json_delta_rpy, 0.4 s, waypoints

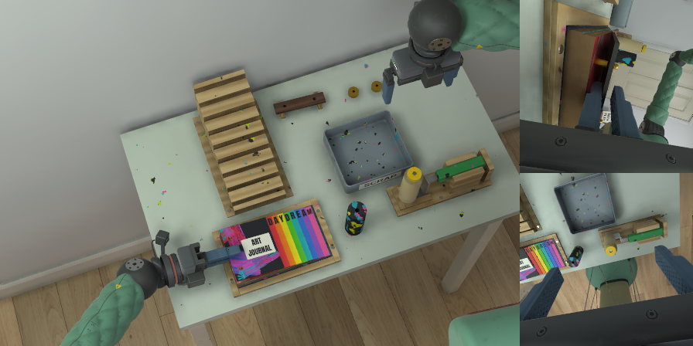R 634 -92 362, 0 0 -100, 0 -100 0, 110. L 536 314 56, 3 -99 -17, 0 -17 99, 12. Base. Camera -30 371 1708, 40 -9 -91, -30 -95 -4

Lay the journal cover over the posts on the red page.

{"right": {"position": {"x": 24.4, "y": 17.3, "z": -33.3}, "rotation": {"roll": -0.1, "pitch": 0.1, "yaw": -10.0}, "grip": 0.64}, "left": {"position": {"x": -0.8, "y": 25.3, "z": 1.5}}}
